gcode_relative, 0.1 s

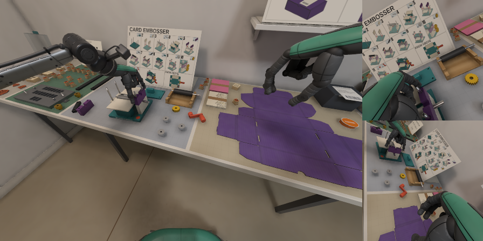R 429 -228 233, 0 0 -100, 87 49 0, 36, tips 15 21 124, 24 72 125, 6 72 125, -10 41 66, -21 39 60. L 629 176 105, -4 -19 -98, -98 21 -1, 63, tips 15 7 124, 15 -100 125, 6 -43 71, -10 -41 62, -22 -40 57. Base. Head 0 32. Camera 199 0 387, 69 0 -72, 0 -100 0

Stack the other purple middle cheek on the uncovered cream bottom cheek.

T2 G91 G1 X0.1 Y2.2 Z14.4 A0.0 B0.0 C0.0 S63.8
T2 M100 (little) -0.4 -0.2 2.3
